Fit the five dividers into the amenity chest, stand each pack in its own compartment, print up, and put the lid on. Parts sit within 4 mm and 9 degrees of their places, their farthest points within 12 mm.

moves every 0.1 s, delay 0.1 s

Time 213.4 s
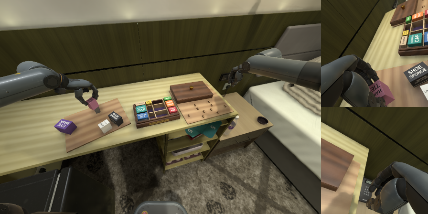C547 R609606398499600500501500600013t517532624i525562625m506562624r487540566e611539286 L418603358500600500442500419034t517481624i526431624m506431625r487458557e377545255

L531500499500532500500e505522524
L531500499500531500500e507522528
L532500499500531500500e510521528
L532500499500531500500e514519532
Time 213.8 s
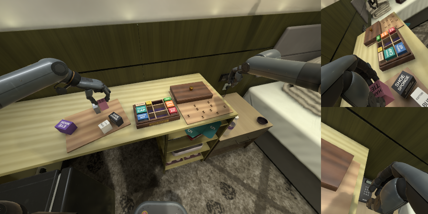C547 R609606398499600500501500600013t517532624i525562625m506562624r487540566e611539286 L431603357500600500411500454034t517481624i526431624m506431625r487458557e380555267

L532499499500531500500
L532499498500531500500
L532500498500530499500
L532500499499530500500
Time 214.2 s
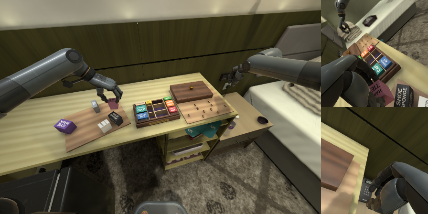C547 R609605398499600500501500600013t517532624i525562625m506562624r487540566e611539286 L445602357500600501400500500034t517481624i526431624m506431625r487458557e388561280

L532500499500531500500
L532500499500531500500
L532500498500530500500
L532499498500530500500e534499528
